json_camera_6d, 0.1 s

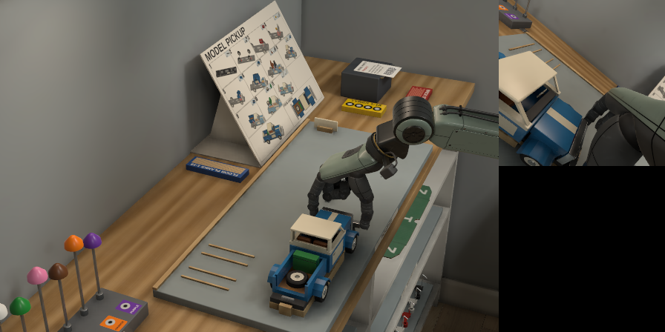R 180 98 1578, 2 86 51, -90 -21 38, 58, tips 20 5 149, 20 110 150, 8 54 76, -13 52 67. Camera 937, -2 -87 -50
{"arm": {"position": [0.180, 0.098, 1.578], "rotation": [-0.431, 0.471, -0.770, -0.902, -0.208, 0.378], "gripper": 0.058, "thumb": [0.020, 0.005, 0.149], "index": [0.020, 0.110, 0.150], "middle": [0.008, 0.054, 0.076], "ring": [-0.013, 0.052, 0.067]}}

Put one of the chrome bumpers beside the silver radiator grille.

{"arm": {"position": [0.180, 0.101, 1.580], "rotation": [-0.431, 0.471, -0.769, -0.902, -0.207, 0.379], "gripper": 0.043, "thumb": [0.021, 0.021, 0.149], "index": [0.020, 0.095, 0.151], "middle": [0.008, 0.053, 0.077], "ring": [-0.013, 0.052, 0.067]}}
